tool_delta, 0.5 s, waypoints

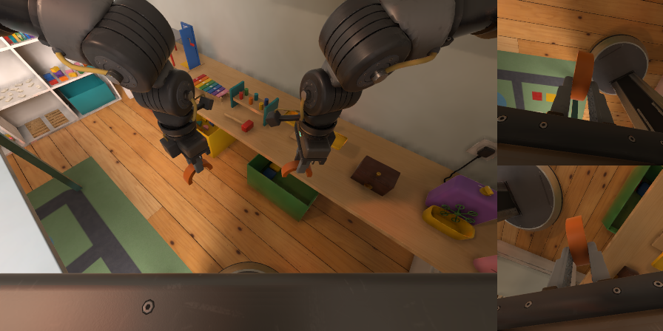R 132 389 278, 0 100 0, 0 0 100, 23. L -137 390 277, 0 100 0, 71 0 -71, 24. Base. Head 0 55. Camera 622, 0 82 57, 100 0 0

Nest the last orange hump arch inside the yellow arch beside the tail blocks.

R500499499500500500477 L499500500500500500477 B548505632 E500500
